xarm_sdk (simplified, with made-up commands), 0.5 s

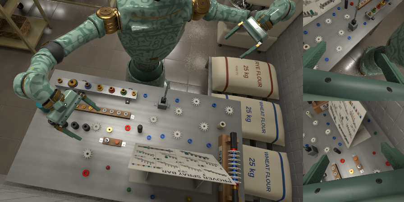R 606 -392 373, 45 54 -71, 76 -65 0, 110. L 402 288 380, 14 -70 -70, -98 -18 -1, 110. Base. Camera 852 -264 1029, -38 16 -91, 25 96 6
right.set_servo_cartesian([605.6, -392.3, 372.7, -179.7, -44.5, 49.3])
right.set_gripper_position(850)
left.set_servo_cartesian([402.4, 288.4, 379.6, -179.2, -45.6, -80.2])
left.set_gripper_position(850)
base.move(0.0, 0.0, 0.0)

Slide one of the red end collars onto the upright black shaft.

right.set_servo_cartesian([605.9, -392.6, 372.5, -179.6, -44.6, 49.3])
left.set_servo_cartesian([402.9, 288.1, 379.4, -179.3, -45.6, -80.1])
base.move(-1.4, -0.2, 0.7)
